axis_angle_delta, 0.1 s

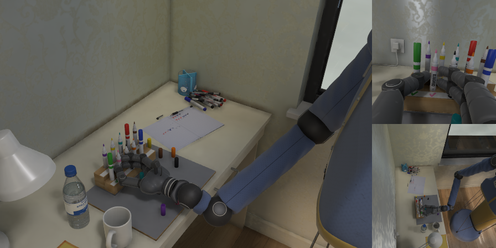R 793 -106 87, 100 -6 -1, -6 -100 2, 14, tips 0 -19 177, 15 18 178, -15 18 178. Base. Camera 151 670 922, 39 -74 -56, -87 -48 3

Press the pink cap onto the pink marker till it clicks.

position: -0.5 0.0 0.0; rotation: -0.63 0.64 0.43 4.7; gripper: 1.3; thumb: 0.0 0.1 0.0; index: 0.0 -0.1 0.0; middle: 0.0 -0.1 0.0
base: 0.0 0.0 0.0
